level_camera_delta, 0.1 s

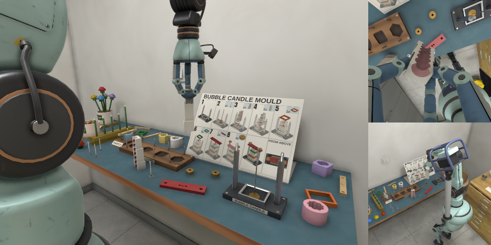R 12 72 595, 0 100 3, 3 3 -100, 22, tips 0 -42 146, 6 5 145, -6 5 145. Base. Camera 1174, 0 26 97, 100 2 0

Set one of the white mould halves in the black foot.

R546495473499523499485t500515496i490490493m509490493 B500500500
